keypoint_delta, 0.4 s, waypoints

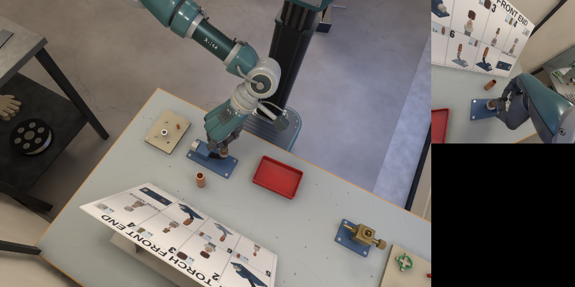R 16 710 325, 0 100 0, -86 0 -50, 0, tips 18 34 106, 19 55 108, 7 44 69, -10 40 61, -21 39 55. Camera 863, 0 91 42, 100 1 0

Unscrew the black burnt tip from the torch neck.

R500500497485501506515501496t500504498i501494497m500500495r500501496l500501497
